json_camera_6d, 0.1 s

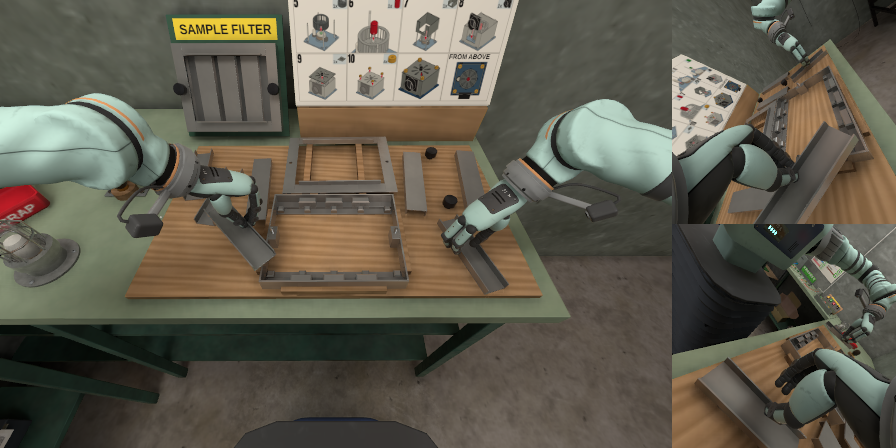R 215 34 451, 0 61 79, -96 23 -18, 21, tips 13 22 104, 17 56 105, 3 56 105. L -142 -6 431, 1 61 79, -84 43 -33, 0, tips 13 -34 105, 17 -44 105, 4 -42 106. Base. Head 0 40. Camera 424, 0 -61 -79
{"right": {"position": [0.215, 0.034, 0.451], "rotation": [0.289, 0.759, -0.584, -0.957, 0.229, -0.176], "gripper": 0.021, "thumb": [0.013, 0.022, 0.104], "index": [0.017, 0.056, 0.105], "middle": [0.003, 0.056, 0.105]}, "left": {"position": [-0.142, -0.006, 0.431], "rotation": [0.539, 0.664, -0.519, -0.842, 0.430, -0.325], "gripper": 0.000, "thumb": [0.013, -0.034, 0.105], "index": [0.017, -0.044, 0.105], "middle": [0.004, -0.042, 0.106]}, "base": [0.000, 0.000, 0.000], "head": [0.000, 0.698]}

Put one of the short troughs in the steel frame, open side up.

{"right": {"position": [0.215, 0.034, 0.450], "rotation": [0.289, 0.759, -0.584, -0.957, 0.229, -0.176], "gripper": 0.021, "thumb": [0.013, 0.022, 0.104], "index": [0.017, 0.056, 0.105], "middle": [0.003, 0.056, 0.105]}, "left": {"position": [-0.100, -0.009, 0.435], "rotation": [0.277, 0.762, -0.585, -0.961, 0.224, -0.163], "gripper": 0.000, "thumb": [0.015, -0.051, 0.098], "index": [0.017, -0.035, 0.101], "middle": [0.004, -0.036, 0.103]}, "base": [0.000, 0.000, 0.000], "head": [0.000, 0.698]}
